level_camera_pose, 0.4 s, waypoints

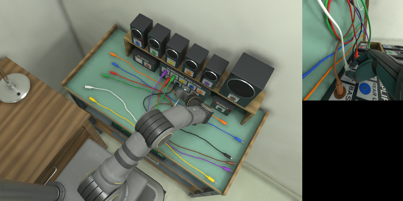R 154 1026 468, 28 73 62, -88 -5 47, 0, tips 14 31 103, 15 48 106, 6 38 53. Base. Camera 1062, 0 92 38, 100 0 0
R538756367528573562412495547000t500500500i500500500m500500500 B500500500

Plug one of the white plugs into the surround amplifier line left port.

R541756369525573564409495542000t501521491i502476488m500500501
